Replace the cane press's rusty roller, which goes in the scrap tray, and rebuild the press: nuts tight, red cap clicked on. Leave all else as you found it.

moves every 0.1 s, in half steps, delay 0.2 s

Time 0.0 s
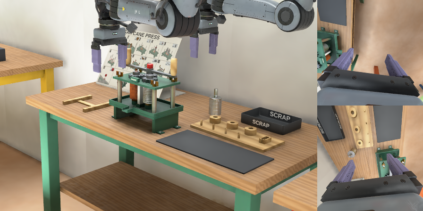C517 R543598726500600500430500429094e606551661 L463598665500600500430500428094e513545589

hold
R498500501
R492502507
R484506519
R476512531502500499500
R467514541
R459514550501500497500
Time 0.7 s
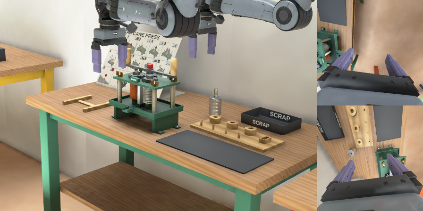C517 R541598728500600500430500429094e604551663 L464598665500600500430500428094e513545589

R455512556
R455508556
R455504554
R456502552
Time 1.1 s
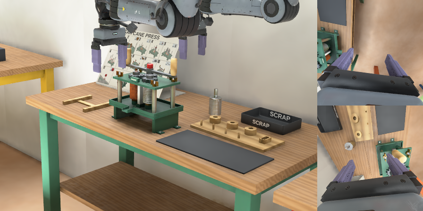C517 R533602738502600501430502429094e595546673 L463598665500600500430500428094e513545589

R460498546e465456552
R468494538501500502500e471458548
R474492532499500503500e476464537
R479494523499500503500e479470528
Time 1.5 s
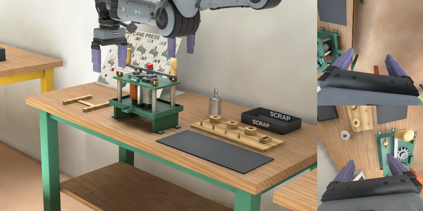C517 R523602749502600501430502429094e585536685 L463598665500600500430500428094e513545589

R487496516
R492496507
R496498501
hold
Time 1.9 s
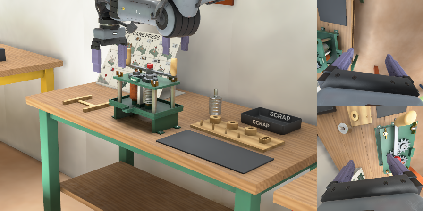C517 R518601755500600500430500429094e580529692 L463598665500600500430500428094e513545589

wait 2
R503500501
R505500502 B500500501
R508500503500502500500 B500500503
R508500503 B500500504
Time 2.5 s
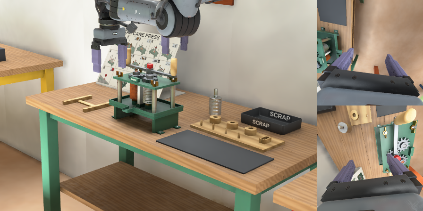C517 R518601755500600500430500429094e580529692 L463598665500600500430500428094e513545589

R510500505500502500500 B500500505
R516500507500502500500 B500499507
R517500506500504500500 B500499508
R520500507500504500500 B500500509
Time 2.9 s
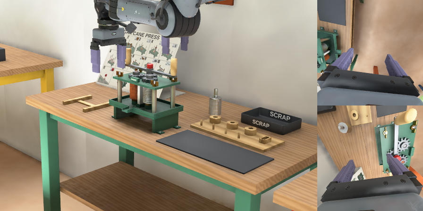C517 R518601755500600500430500429094e580529692 L463598663500600500431500428094e514545588

R521500509500504500500 B499500510
R525500510500504500500 B499499512
R530500512500506500500 B500499513
R530502512500506500500 B500499514
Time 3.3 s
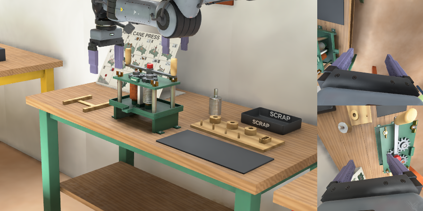C517 R518601755500600500430500429094e580531691 L461598660500600500433500426094e514545586

R528500513500506500500 B500500515
R535500512500506500500 B499500516
R537500513500506500500 B499499517
R540500515500508500500 B500499518
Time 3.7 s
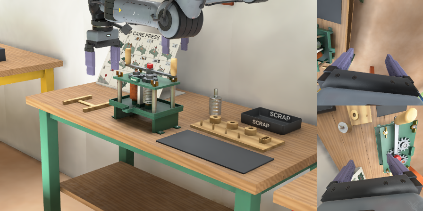C517 R518601756500600500430500429094e580534691 L459598655500600500436500423094e515545583

R541500518500508500500 B500499518
R541500516500508500500 B500499519
R545502517500508500500 B499499520
R545500517500508500500 B499499521
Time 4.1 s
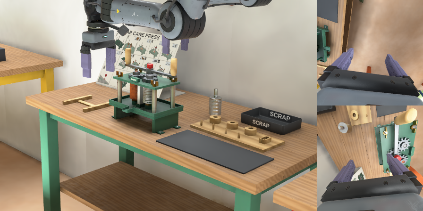C517 R518601756500600500430500429094e580537690 L456598648500600500441500420094e516545580

R547500516500508500500 B499499522
R548500518500510500500 B500499522
R548500520500510500500 B500499523
R549500522500510500500 B499498523
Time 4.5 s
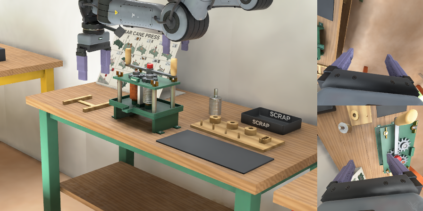C517 R519601755500600500430500429094e580540689 L454598640500600500446500416094e518545575

R552500518499510498500 B499498523
R555500519499510498500 B500499524
R551500521500510500500 B500499524
R550500519500508500500 B499499524
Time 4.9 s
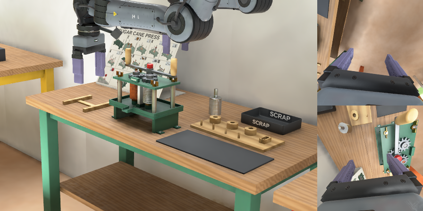C517 R519601756500600500429500429094e579542688 L451598631500600500452500412094e520545571

R555500519500508500500 B499499524
R552500518500510500500 B499499524
R550502519500510500500 B500499525
R551500521500510500500 B500499524
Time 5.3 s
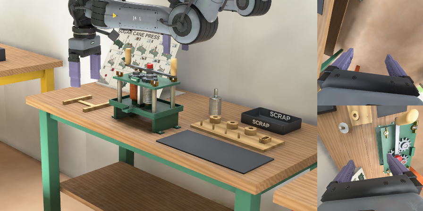C517 R519601756500600500430500429094e578544687 L450598621500600500459500409094e523545567

R551500521500510500500 B499498524
R553500520500510500500 B499498524
R552500518502510499500 B499499523
R548500518502510499500 B500499522
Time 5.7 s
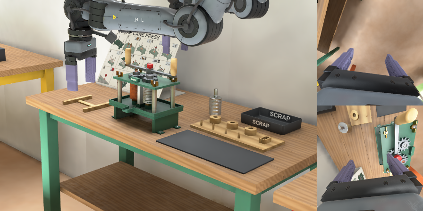C517 R519601756500600500430499429094e576546686 L448598612500600500465500406094e525545562

R548500518500508500500 B500499522
R546500519500508500500 B500499522
R545500517500508500500 B499499521
R544502515499508498500 B499499521
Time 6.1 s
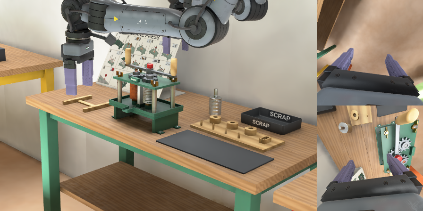C517 R519601756500600500430500429094e575547684 L448598601500600500473500404094e528545558

R545500517499508498500 B499499520
R541498516500508500500 B500499519
R538500515500508500500 B500499518
R536502514500506500500 B500499517
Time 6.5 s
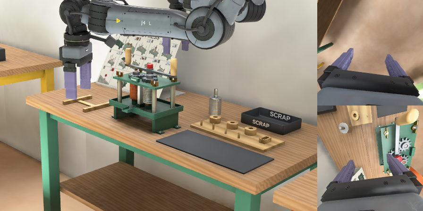C517 R519601756500600500430500429094e573548683 L449598593500600500479500402094e532545555

R535500512500506500500 B499499516
R532500511500506500500 B499499515
R530500512500506500500 B500500514
R528500511500506500500 B500500513
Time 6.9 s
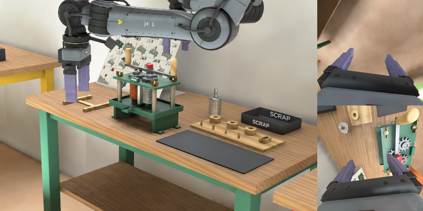C517 R519601756500600500430500429094e571549682 L449598586500600500484500401094e534545553

R525500510 B500499512
R523500510502504499500 B500499511
R519500510502504499500 B500500509
R516500507500504500500 B499500508
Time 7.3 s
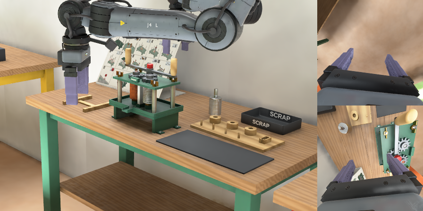C517 R519601756500600500430499429094e570550681 L450598581500600500488500401094e536545551

R515500505 B499500507
R513500506500502500500 B500499506
R510500503 B500499504
R506498504500502500500 B500500503
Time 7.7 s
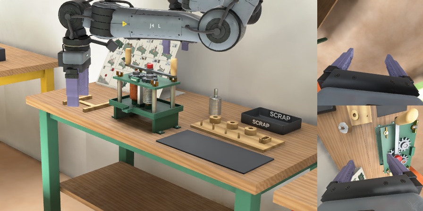C517 R519601756500600500430500429094e569550681 L451598577500600500491500400094e538545549

hold
hold
R500500500
hold
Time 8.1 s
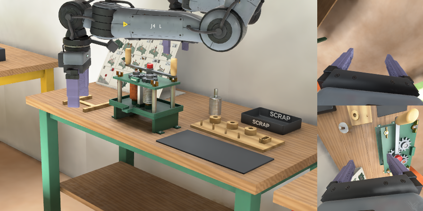C517 R519601756500600500430500429094e569550680 L451598575500600500492500400094e538545549

hold
hold
R481504490500500500460
R458510480500500500460
R427516466500498500460
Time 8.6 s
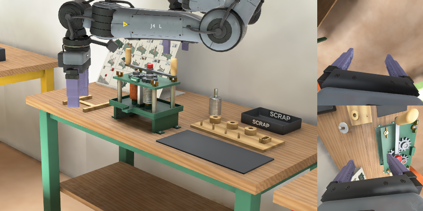C517 R519601756500600500429500429094e569550680 L451598575500600500492500400094e538545549

R408522456
R411534458500500500460
R431546465500500500466
R460544481
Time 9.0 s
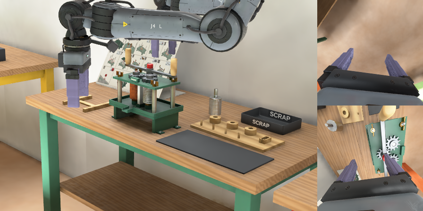C517 R504604749500600500430500429074e565549681 L451598575500600500492500400094e538545549

R486534492501500502467
R499518498
hold
hold
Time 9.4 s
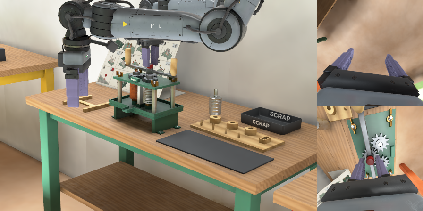C517 R495613744500600500430501429026e561548683 L451598575500600500492500400094e538545549

hold
hold
R502486499
R503472492
R512478459
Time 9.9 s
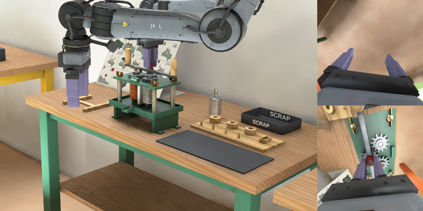C517 R495613744500600501430501429023e561548683 L451598575500600500492500400094e538545549

R523502420
R530520394
R531524387
R531526387
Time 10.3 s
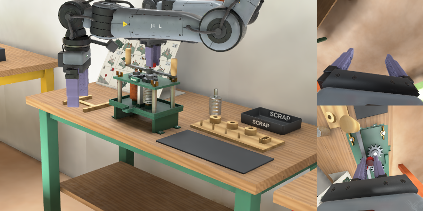C517 R498611732500600501430500429023e566551676 L451598575500600500492500400094e538545549

R530532390
R524556407
R519584426
R516598436
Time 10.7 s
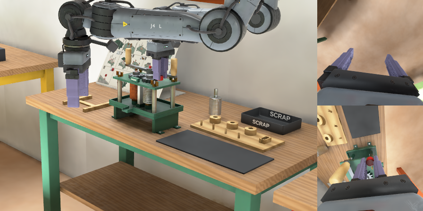C517 R505618707500600501430500429023e581553663 L451598575500600500492500400094e538545549

R515602440498500501500
R512608454
R508610471
R504604488
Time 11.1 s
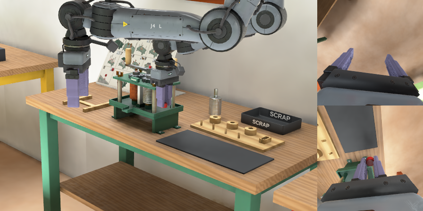C517 R508640694500600500430500429023e586553660 L451598575500600500492500400094e538545549

R501592497
R498566501
R500540500
R500518500
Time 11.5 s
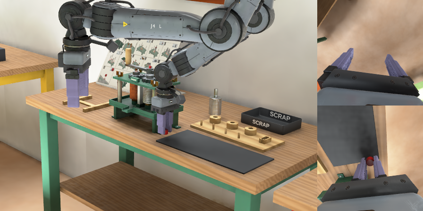C517 R509660691500600500430500429023e577553662 L451598575500600500492500400094e538545549

hold
R500500500
hold
R502500499500500500517
hold
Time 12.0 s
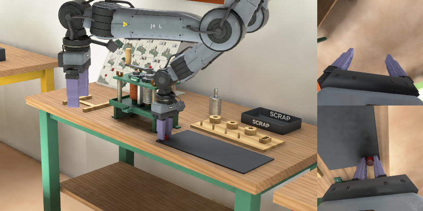C517 R509666691500600500430500429023e573553664 L451598575500600500492500400094e538545549

R500500500
hold
hold
hold
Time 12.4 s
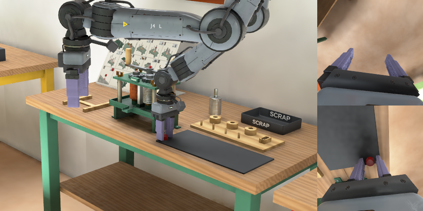C517 R509666691500600500430500429040e574553664 L451598575500600500492500400094e538545549

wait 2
R500476500
R500448500
R500414500
R499388503500500500490
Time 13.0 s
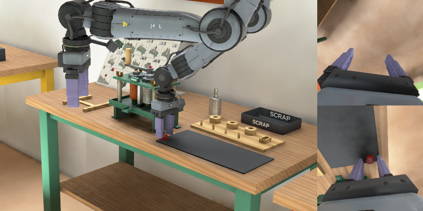C517 R509662691500600500430500429040e575553663 L451598575500600500492500400094e538545549

R496376512
R491378527
R481388550
R474398570499498498500
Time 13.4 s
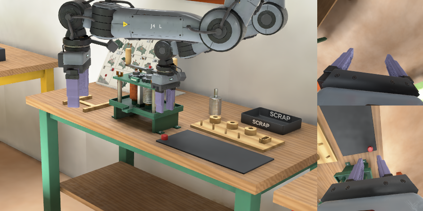C517 R509641692499600500430500429040e587553659 L451598575500600500492500400094e538545549

R468412588
R464430600
R461450610
R459464617500498500500
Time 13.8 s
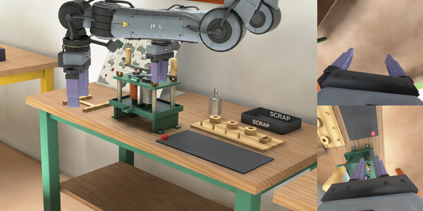C517 R502616709500600500431500428030e582554662 L451598575500600500492500400094e538545549

R458474619
R457484615502498499500
R462508601
R471534580
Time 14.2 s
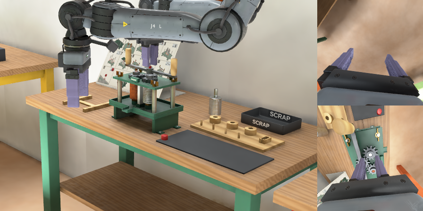C517 R494610732500600499431499427030e565550675 L451598575500600500492500400094e538545549

R487544544
R497538514501500502470
R501524497
hold
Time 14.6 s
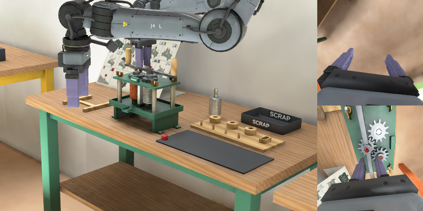C517 R488616749500600500432500427030e554543690 L451598576500600500492500400094e538545549

R500500500
hold
hold
hold
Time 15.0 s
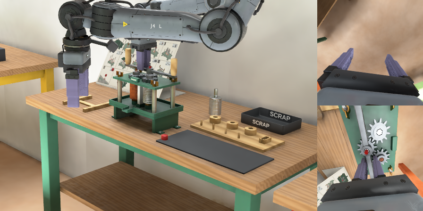C517 R488617749500600500432500427020e554543690 L451598575500600500492500400094e538545549

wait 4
Re504498511
hold
Re506496515
R499498496
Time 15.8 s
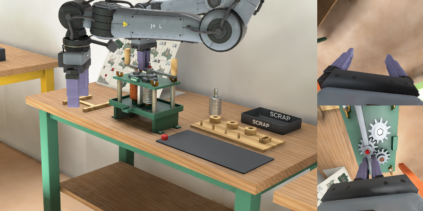C517 R488617749500600500432500427014e554543691 L451598576500600500492500400094e538545549

R499484498
R499468498
R499456498
R506456489
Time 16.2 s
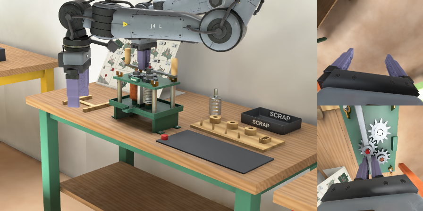C517 R488616749499600500432500427014e555543692 L451598576500600500492500400094e538545549

R531462469
R560470449
R578486431
R585498422
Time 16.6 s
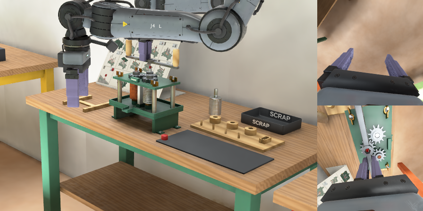C517 R491607746499600500432500427014e558546686 L451598576500600500492500400094e538545549

R588508418
R589516420
R586528424499502498500
R584538424
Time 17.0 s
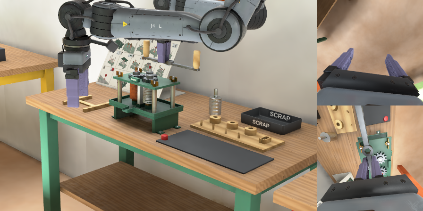C517 R509606729499600500432500427014e573553666 L451598575500600500492500400094e538545549

R582546425
R579554427
R575562432e584482474
R572570436497500499500e586478495
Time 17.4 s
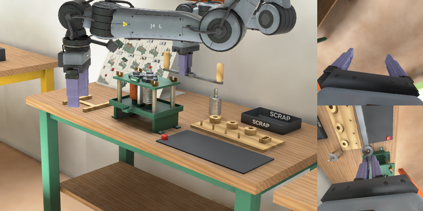C517 R528614712500600501431500427014e592552650 L451598575500600500492500400094e538545549

R567576442e585474508
R565582440e576474513
R565582440e563476514
R565582440
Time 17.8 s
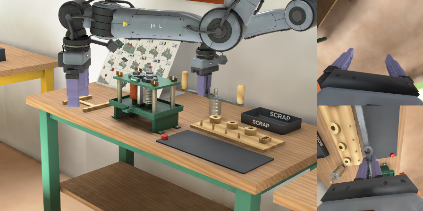C517 R544630698500600500431500428014e613547649 L451598575500600500492500400094e538545549

R561582442
R555580449
R542576464499502498500
R524566480
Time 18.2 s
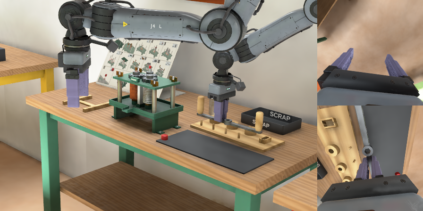C517 R559649685500600500431500428014e625542652 L451598575500600500492500400094e538545549

R507548491
R501530497
R500514500
hold
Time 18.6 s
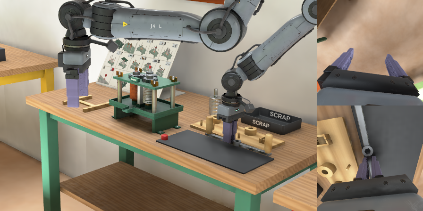C517 R565664679500600500430500428014e622544654 L451598575500600500492500400094e538545549

hold
R502500499500500500516
hold
hold
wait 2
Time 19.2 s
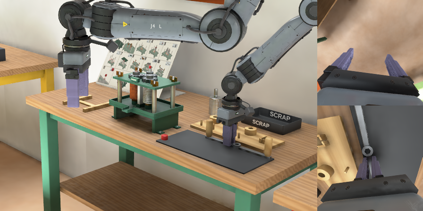C517 R565666679500600500430500428014e621544654 L451598575500600500492500400094e538545549

hold
hold
hold
R497482503
R492460507500502500511
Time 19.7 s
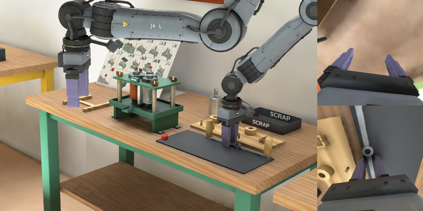C517 R565666679500600500430500428030e621544654 L451598575500600500492500400094e538545549

R473440525500506500500
R451428545500510500500
R433422560500514500500
R427424567500516500500
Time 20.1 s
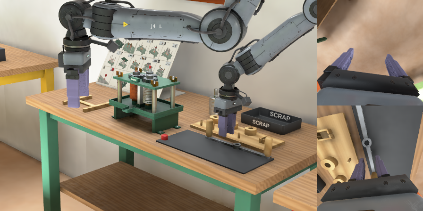C517 R561656683500600500428500430039e623543652 L452598575500600500492500400094e538545549

R422428571500516500500
R421434572499516498500
R421434572499516498500
R421434573500518500500
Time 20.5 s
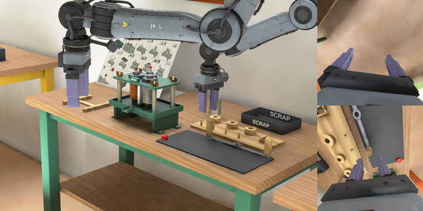C517 R544639698500600500420500439041e614547651 L451598575500600500492500400094e538545549

R421434573500518500500
R419434574500518500500
R418438575500518500500
R418446577502518499500
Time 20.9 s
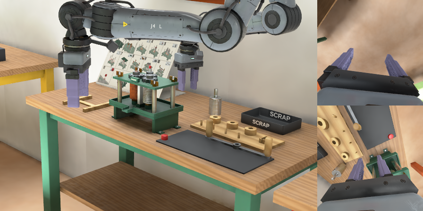C517 R527625714500600499413500451041e595553655 L451598575500600500492500400094e538545549

R415454578502518499500
R413462579500518500500
R416474578500518500500
R426490569502516499500
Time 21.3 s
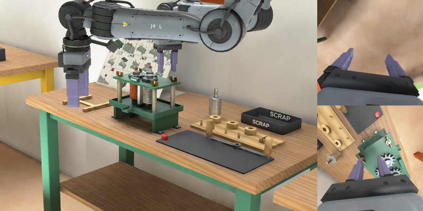C517 R508613731500600500407500464041e576553668 L451598575500600500492500400094e538545549

R455520543502510499500
R483544517501504502500
R498548501
R501538497501500502474
